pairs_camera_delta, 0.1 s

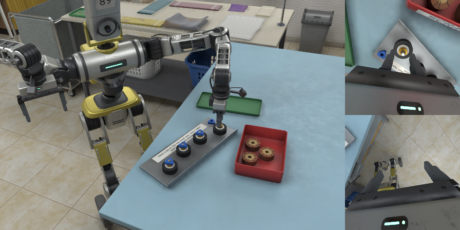R -423 -9 1086, 5 81 59, -89 30 -34, 110. L 196 24 1341, 5 81 59, -24 58 -78, 40. Base. Camera 891, -5 -81 -59

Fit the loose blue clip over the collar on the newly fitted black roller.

R: position x=+0 y=+0 z=+0 | L: position x=-11 y=-29 z=+19 rotation rx=+0.1 ry=+0.0 rz=+0.0 | base forward=+0 left=+0 turn_left=+0.0
